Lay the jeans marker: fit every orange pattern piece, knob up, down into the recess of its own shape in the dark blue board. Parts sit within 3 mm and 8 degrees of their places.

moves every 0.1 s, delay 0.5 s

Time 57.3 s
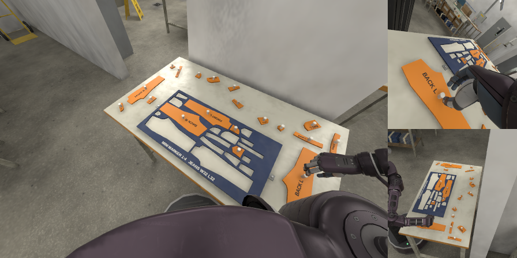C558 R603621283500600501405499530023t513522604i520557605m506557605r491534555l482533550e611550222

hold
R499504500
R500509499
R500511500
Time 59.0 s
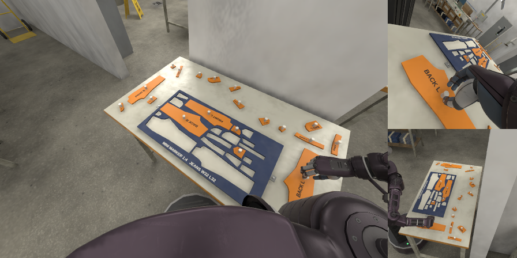C558 R604627282500600500405500530019t513523604i520555606m506555605r491534555l482533550e613551222

Rt499500500i499499499m500495500
Rt500502499i499497498m499499499
Rt500507498i498496498m499499499r500500498l500500498
Rt500506498i499497499m500500499l501500498
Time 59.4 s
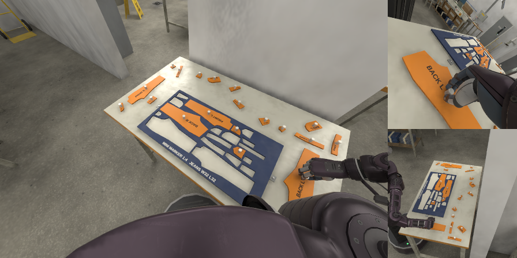C558 R604632282500600500404500530009t513528604i520548606m506550605r491534555l482533550e614553224

Rr500500498
Rr500500498l501500498
Rr500500498
Rl501499500
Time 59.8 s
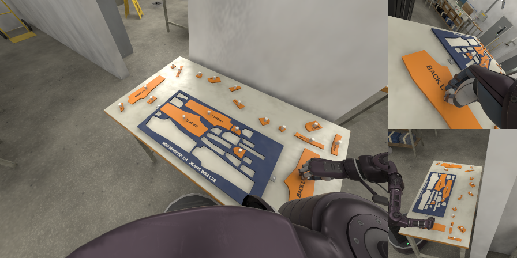C558 R604632282500600500404500530006t513527605i520546605m505547605r491534555l482533550e614553224

hold
hold
hold
hold
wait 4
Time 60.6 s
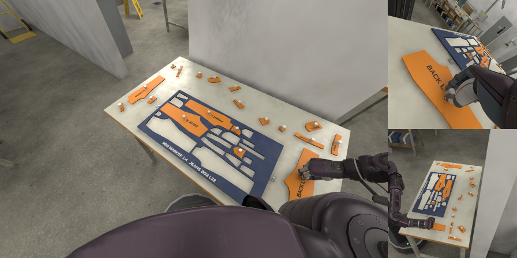C558 R604632282500600500405500530006t512528604i520546605m506548605r492534552l483532548e614553224

hold
R498492501
R496483503499501500500
R489472510499505500500
R479465520500509500500
R466467532500514500500
R456474541500518500500
R450485544500520500500
